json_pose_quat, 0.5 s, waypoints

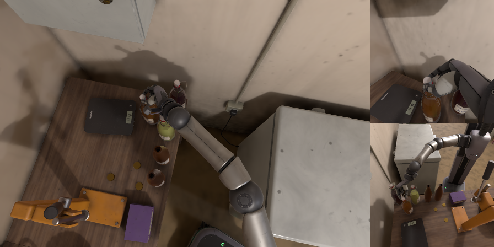R 714 -489 254, 70 31 -64, 41 -91 0, 7, tips 11 25 104, 13 52 105, 6 38 53, -8 37 47. Camera 416 -283 1037, 15 -24 -96, -85 -52 0
{"arm": {"position": [0.714, -0.489, 0.254], "rotation": [0.090, -0.887, -0.188, -0.413], "gripper": 0.007, "thumb": [0.011, 0.025, 0.104], "index": [0.013, 0.052, 0.105], "middle": [0.006, 0.038, 0.053], "ring": [-0.008, 0.037, 0.047]}}

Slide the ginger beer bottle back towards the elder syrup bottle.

{"arm": {"position": [0.712, -0.503, 0.250], "rotation": [0.090, -0.887, -0.185, -0.414], "gripper": 0.000, "thumb": [0.018, 0.050, 0.094], "index": [0.018, 0.025, 0.093], "ring": [-0.008, 0.036, 0.047]}}
